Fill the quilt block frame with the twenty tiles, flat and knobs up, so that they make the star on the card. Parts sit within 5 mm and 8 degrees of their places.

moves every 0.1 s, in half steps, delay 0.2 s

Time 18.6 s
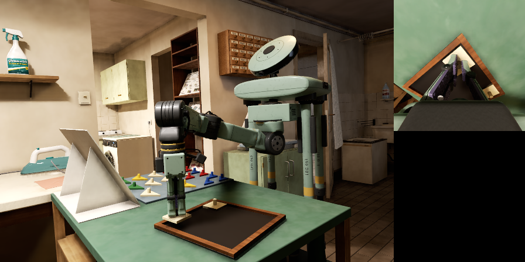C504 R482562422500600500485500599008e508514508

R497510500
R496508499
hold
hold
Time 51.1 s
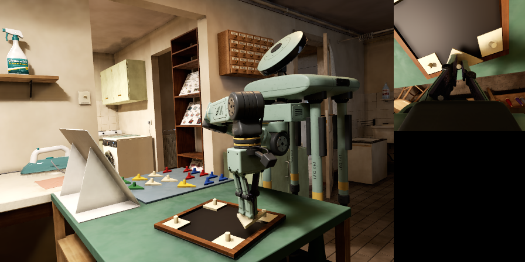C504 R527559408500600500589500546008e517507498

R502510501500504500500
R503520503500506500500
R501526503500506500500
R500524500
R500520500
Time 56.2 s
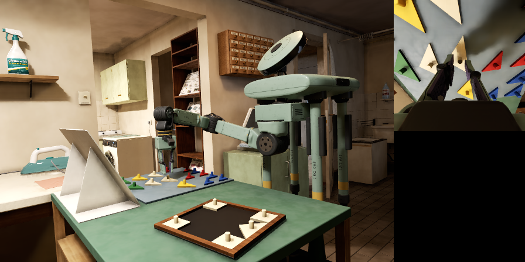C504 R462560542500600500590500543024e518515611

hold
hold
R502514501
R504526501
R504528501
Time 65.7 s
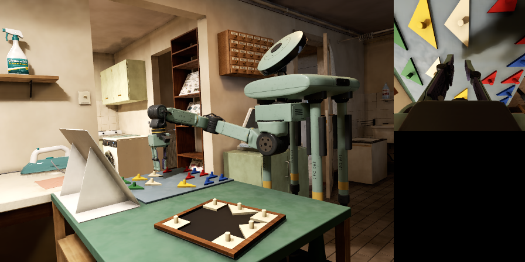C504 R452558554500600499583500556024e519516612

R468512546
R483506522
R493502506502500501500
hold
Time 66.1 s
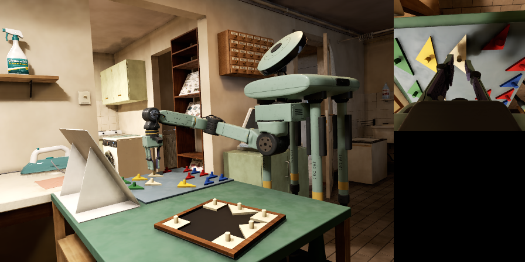C504 R443560568500600499583500556024e519518613

hold
R500500500
hold
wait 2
R503514499
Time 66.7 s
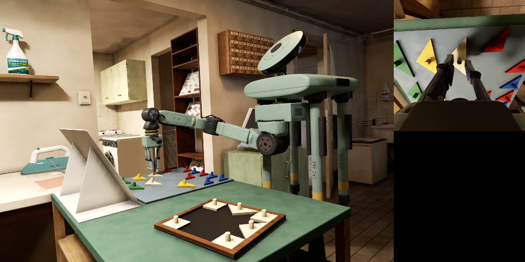C504 R443560568500600500582500557024e519518613

R503526497
R503528499
R502522501
R500512500
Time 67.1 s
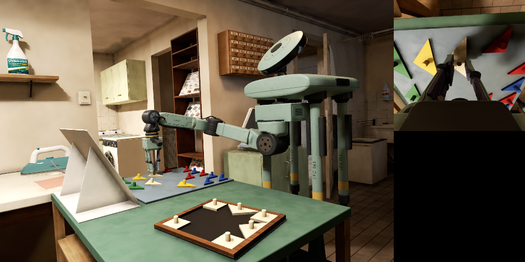C504 R443564568500600500583500556024e519519613

R500504500
R500500500
hold
R500500500500500500476
hold
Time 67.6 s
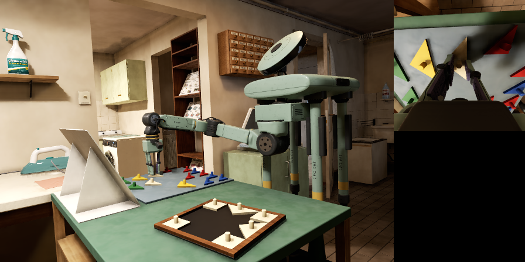C504 R444566568500600500583500556024e520521614

hold
hold
hold
hold
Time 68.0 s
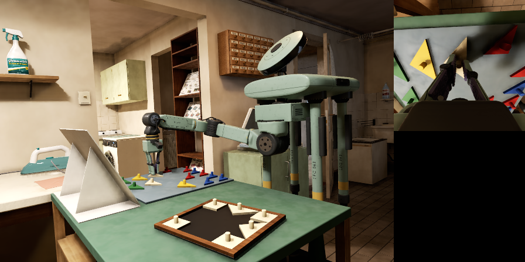C504 R444566568500600500583500556010e520521614

hold
hold
R500498500
R500482500
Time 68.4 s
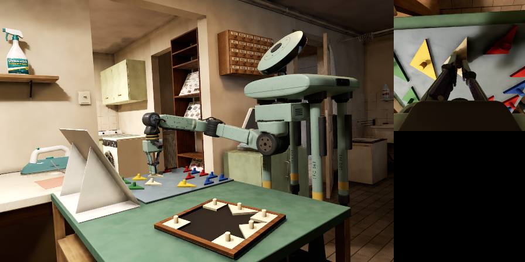C504 R444566568500600500583500557009e520521614

R501464498
R503460491500494500500
R508468477500486500500
R517480455500478500500e499468487
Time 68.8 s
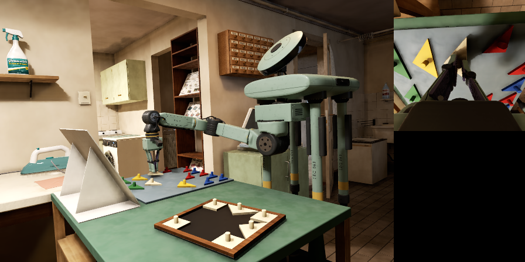C504 R444562568500600500583500556008e520519613

R527488433500470500500e495466483
R537492407500462500500e484480475
R543496388498456499500e475494469
R546500381500454500500
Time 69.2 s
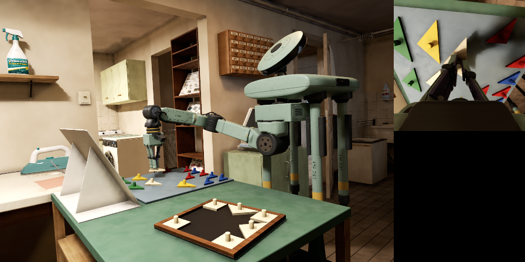C504 R447557559500600501573500568008e519513611

R546500381500454500500
R546500381498454499500
R547500379499452497500
R549500379498452499500
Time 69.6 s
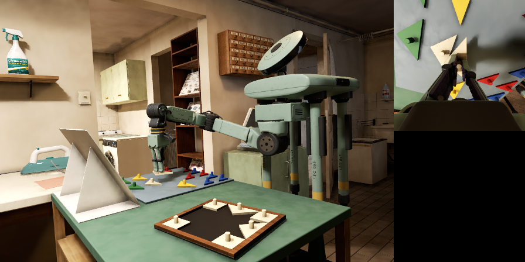C504 R456557534499600501547500588008e513512603

R549500378500454500500
R547500379500454500500
R546500382498454499500
R546500381498454499500
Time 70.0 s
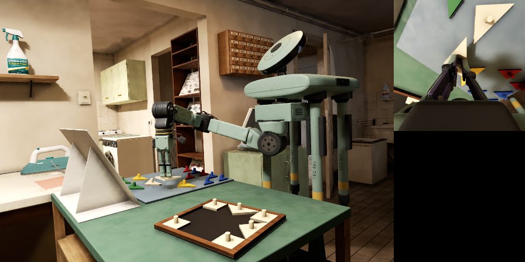C504 R467557508500600501513500599008e504512589

R546500381498454499500
R547500379500454500500
R546500381499456502500
R547500379497454501500
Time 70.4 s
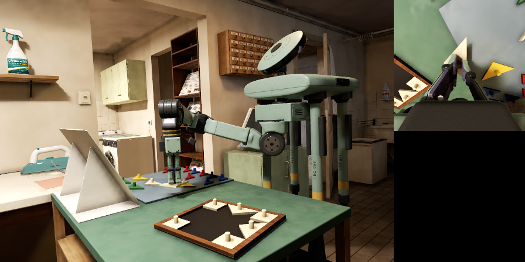C504 R477557480501600501475499597008e496512563

R546500382497454501500
R543504390498458499500
R539506399498462499500
R531510422497470501500
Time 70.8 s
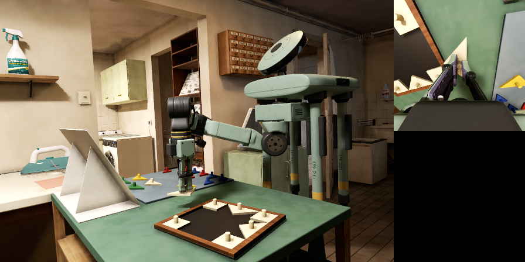C504 R486557457500600501448500585008e496513545

R520512446499480502500
R510508472499490502500
hold
R499500502498500499500
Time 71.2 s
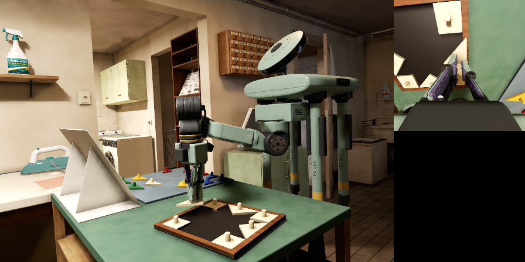C504 R493559440500600501430500572008e498514528

hold
hold
hold
hold
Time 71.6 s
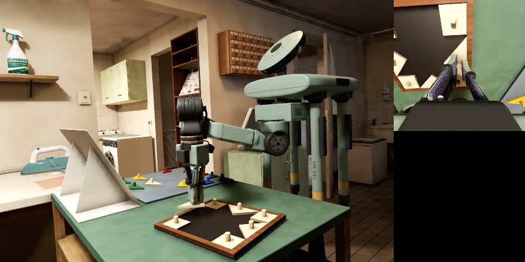C504 R493559439500600500429500571008e498515528

R498510499
R499520497
R501526498500502500500
R500524500
R499520502
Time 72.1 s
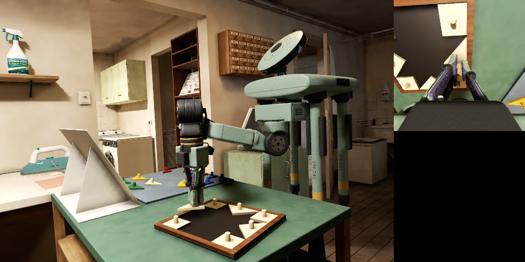C504 R493561439500600500429500571008e498516528

R499516502
R499512502
R497508501
hold
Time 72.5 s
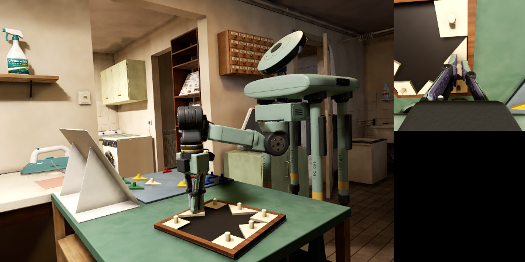C504 R493566439500600500430500571008e497518528

hold
hold
R500500500500500500515
hold
hold
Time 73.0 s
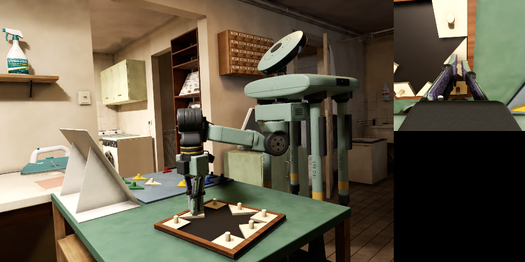C504 R493567439500600500430500571008e497518528

hold
hold
hold
R500492500
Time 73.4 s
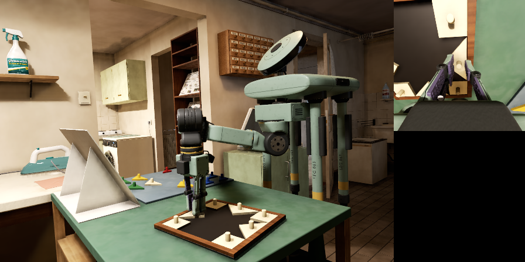C504 R493567439500600500430500571024e497518528

R500474500
R499464504500502500500
R493466512500504500500
R484476531500508500500
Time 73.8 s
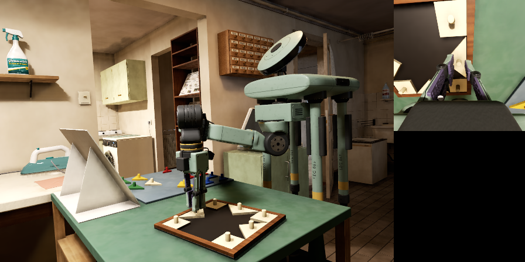C504 R493563439500600500430500571024e497517528

R475484550500512500500
R463490572500512500500
R452496591500512500500
R447500602500512500500
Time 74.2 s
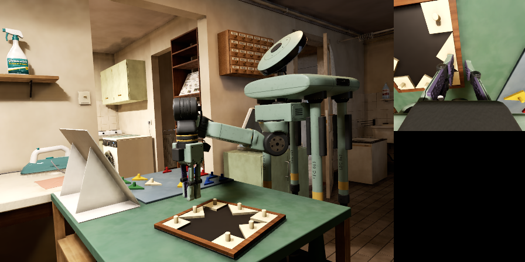C504 R489558447500600500435500576024e497514534

R447500604501512498500
R446500606503514499500
R443500607503514499500
R444500605500512500500
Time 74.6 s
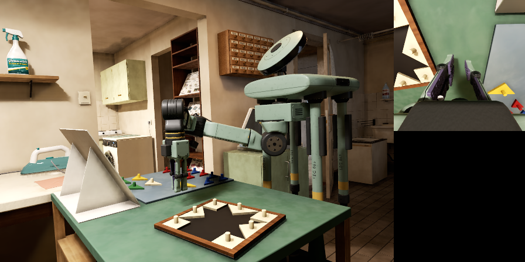C504 R478558469500600499442501581024e495515553

R447500604500512500500
R445500608502512501500
R446500606503512499500
R444500605503514499500
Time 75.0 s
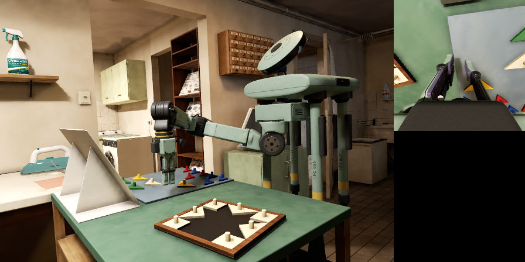C504 R466558491500600499450501587024e497516572

R443500607500514500500
R448502600500512500500
R453506593502512501500
R459510581502512501500
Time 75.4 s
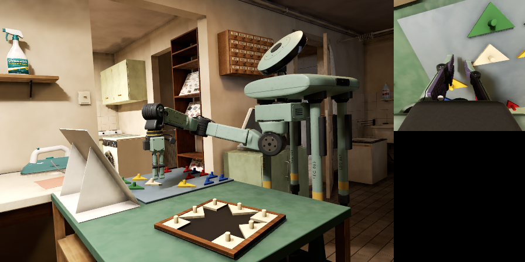C504 R455558514500600499459501591024e502518587

R470512559502510501500
R481510535502506501500
hold
R499500504500502500500
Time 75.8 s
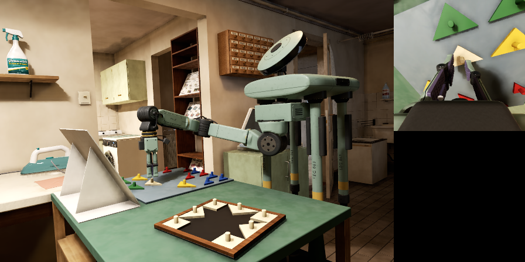C504 R447560529500600500466500594024e505519595

hold
R500500500
hold
hold
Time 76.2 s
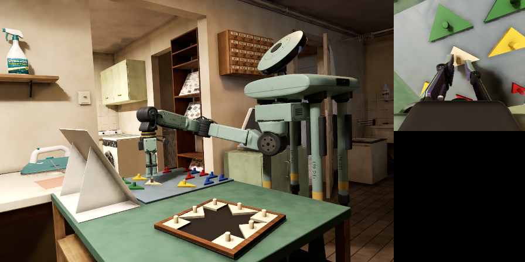C504 R446560530500600500467500594024e506519595

hold
R503514499
R503526499
R503528499
R500520500
R500512500
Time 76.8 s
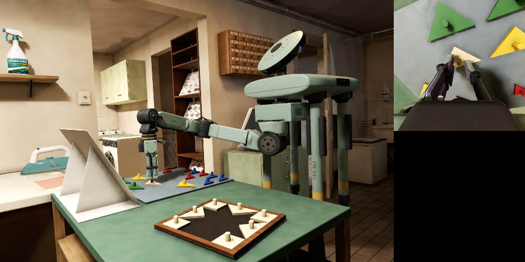C504 R447563530500600500467500594024e506521596

hold
hold
hold
R500500500500500500476
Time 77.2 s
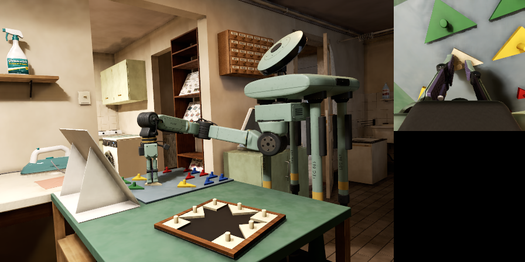C504 R447566530500600500467500594024e506522596

hold
hold
hold
hold
hold
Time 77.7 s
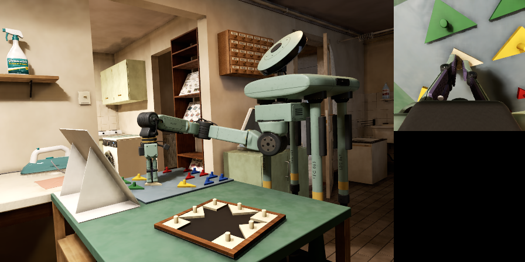C504 R447566530500600500467500594010e506522596

hold
hold
R500490500
R500472500
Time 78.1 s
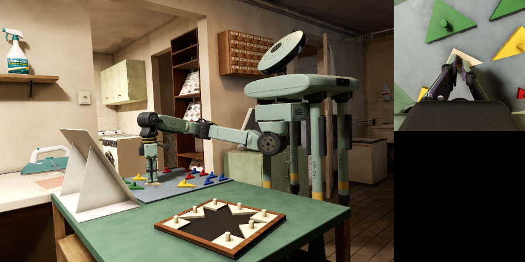C504 R447566530500600500467500594009e506522596

R502462494500504500500
R505464487500514500500
R512472468500530500500
R522482446500546500500
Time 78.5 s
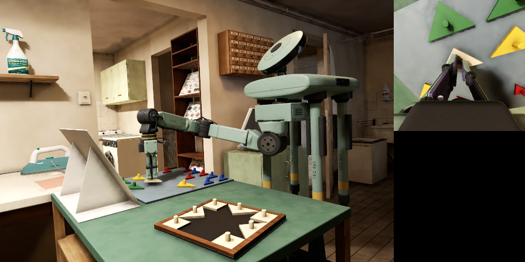C504 R447561530500600500468500595008e506520595

R532490420502560501500
R539496399500570500500
R544498386500576500500
R547500385500578500500e483472430
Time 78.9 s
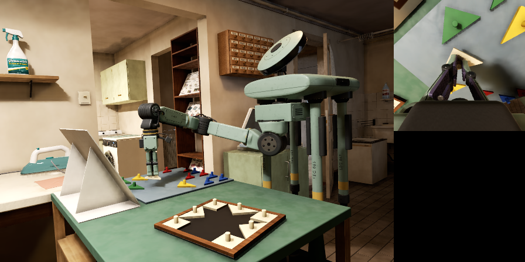C504 R452557516500600501505499600008e502515586

R547500383498580499500
R547498383497580501500
R546498382497580501500
R547500385498580499500
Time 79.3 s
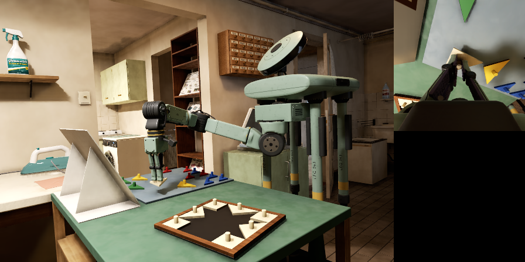C504 R460557495500600501552499586008e500510575

R545500384500580500500
R547500383500580500500
R546500387499578502500
R546500387497578501500
